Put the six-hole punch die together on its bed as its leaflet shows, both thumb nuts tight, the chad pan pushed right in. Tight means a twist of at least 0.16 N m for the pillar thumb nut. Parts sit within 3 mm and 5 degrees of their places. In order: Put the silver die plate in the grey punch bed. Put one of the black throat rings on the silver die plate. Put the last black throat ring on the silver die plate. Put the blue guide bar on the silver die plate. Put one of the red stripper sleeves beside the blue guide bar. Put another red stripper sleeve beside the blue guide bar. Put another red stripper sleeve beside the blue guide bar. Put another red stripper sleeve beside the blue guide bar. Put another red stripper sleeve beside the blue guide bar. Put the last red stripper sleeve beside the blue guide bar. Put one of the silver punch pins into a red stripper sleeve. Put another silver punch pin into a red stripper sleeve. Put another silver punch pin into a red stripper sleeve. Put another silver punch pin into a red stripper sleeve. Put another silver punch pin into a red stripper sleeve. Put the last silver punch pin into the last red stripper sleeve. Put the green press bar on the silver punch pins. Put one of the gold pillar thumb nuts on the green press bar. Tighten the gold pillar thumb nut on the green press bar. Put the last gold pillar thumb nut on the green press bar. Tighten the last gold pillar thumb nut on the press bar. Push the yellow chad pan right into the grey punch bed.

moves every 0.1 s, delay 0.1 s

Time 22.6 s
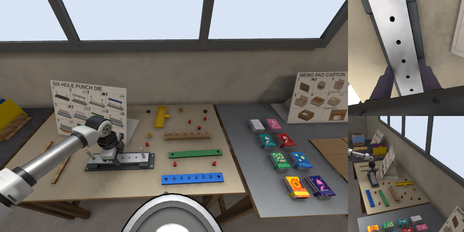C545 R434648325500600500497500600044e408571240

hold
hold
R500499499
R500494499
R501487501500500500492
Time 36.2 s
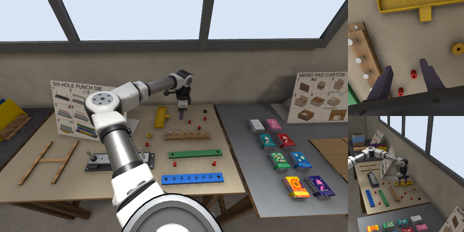C545 R515633390497600500497500600049e453565323

R545509528
R545509529501500499500
R545508529
R545508528501500499500
R543507526
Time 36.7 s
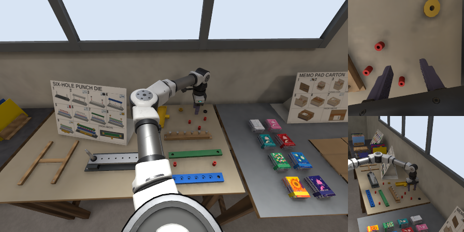C545 R539638405499600500496500600049e479571335

R538507525501500499500
R530508521
R523510515501500499500
R513510509
R505509504
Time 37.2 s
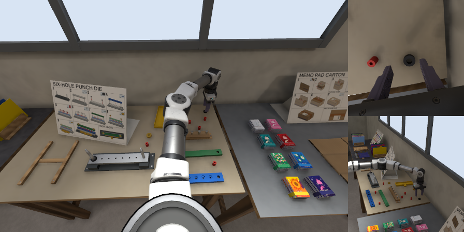C545 R556642415500600500496500600049e506577339

R501505502
R500501501
hold
hold
hold
R499504501
